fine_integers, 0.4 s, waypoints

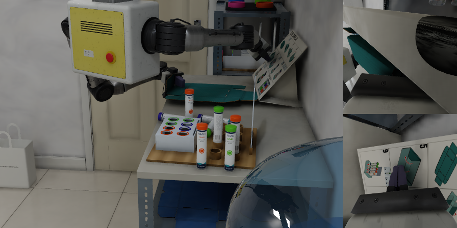R 831 -234 1001, 74 -21 -64, 44 -57 70, 0. L 476 25 911, -29 -95 -15, 96 -29 0, 0. Base. Camera -1294 -1208 1528, 76 56 -34, 59 -81 0
83072,-23364,100136,22127,10036,8684,0,47571,2451,91084,15433,11509,-13376,0,0,0,0

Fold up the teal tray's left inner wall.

83283,-23929,99454,22117,10073,8724,500,45921,1796,90987,15417,11550,-13247,0,4,2,-7
